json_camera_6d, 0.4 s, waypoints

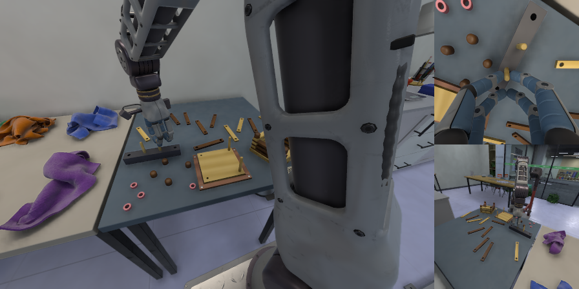R -193 -19 513, 0 78 63, -68 -46 57, 8, tips 19 -11 146, 18 13 147, -18 7 147, -18 -7 147. Base. Head -20 39. Camera 375, 0 -78 -63
{"arm": {"position": [-0.193, -0.019, 0.513], "rotation": [-0.737, 0.424, -0.527, -0.676, -0.463, 0.573], "gripper": 0.008, "thumb": [0.019, -0.011, 0.146], "index": [0.018, 0.013, 0.147], "middle": [-0.018, 0.007, 0.147], "ring": [-0.018, -0.007, 0.147]}, "base": [0.000, 0.000, 0.000], "head": [-0.350, 0.679]}

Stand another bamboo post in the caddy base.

{"arm": {"position": [-0.193, -0.029, 0.504], "rotation": [-0.734, 0.422, -0.532, -0.679, -0.461, 0.572], "gripper": 0.000, "thumb": [0.019, 0.002, 0.142], "index": [0.018, -0.006, 0.140], "middle": [-0.018, -0.007, 0.139], "ring": [-0.018, 0.006, 0.140]}, "base": [0.000, 0.000, 0.000], "head": [-0.349, 0.679]}
